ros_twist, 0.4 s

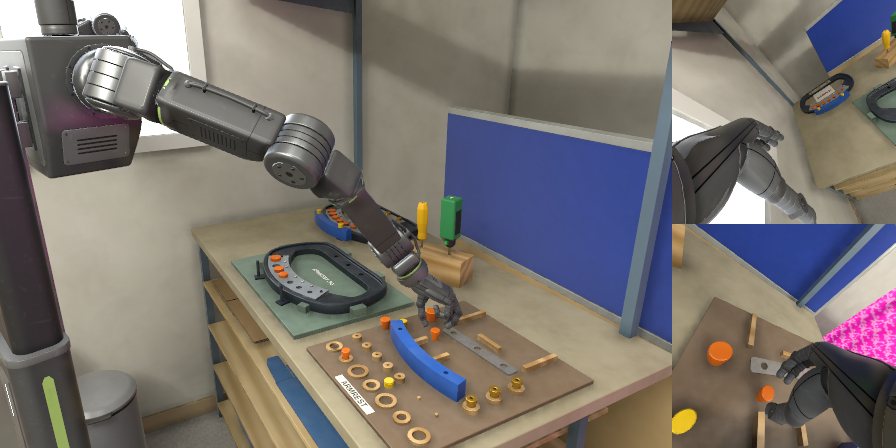R 534 -510 54, 0 0 -100, 71 -70 0, 32, tips 12 17 104, 20 61 105, 5 62 105, -8 34 55, -18 33 50. L 383 401 488, 0 0 -100, -100 0 0, 81, tips 13 10 103, 18 -89 104, 3 -90 105, -11 -90 102, -24 -88 86. Base. Camera -247 -1087 609, 62 71 -33, 74 -67 -2

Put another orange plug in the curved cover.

right_twist: {linear: {x: 0.001, y: 0.002, z: -0.025}, angular: {x: 0.00, y: 0.00, z: 0.00}}
right_gripper: {position: 0.032}
right_thumb: {thumb_x: 0.000, thumb_y: 0.000, thumb_z: 0.000}
right_index: {index_x: 0.000, index_y: 0.000, index_z: 0.000}
right_middle: {middle_x: 0.000, middle_y: 0.000, middle_z: 0.000}
right_ring: {ring_x: 0.000, ring_y: 0.000, ring_z: 0.000}
right_little: {little_x: 0.000, little_y: 0.000, little_z: 0.000}
left_twist: {linear: {x: 0.000, y: 0.001, z: 0.000}, angular: {x: 0.00, y: 0.00, z: 0.00}}
left_gripper: {position: 0.081}
left_thumb: {thumb_x: 0.000, thumb_y: 0.000, thumb_z: 0.000}
left_index: {index_x: 0.000, index_y: 0.000, index_z: 0.000}
left_middle: {middle_x: 0.000, middle_y: 0.000, middle_z: 0.000}
left_ring: {ring_x: 0.000, ring_y: 0.000, ring_z: 0.000}
left_little: {little_x: 0.000, little_y: 0.000, little_z: 0.000}
cmd_vel: {linear: {x: 0.000, y: 0.000}, angular: {z: 0.000}}
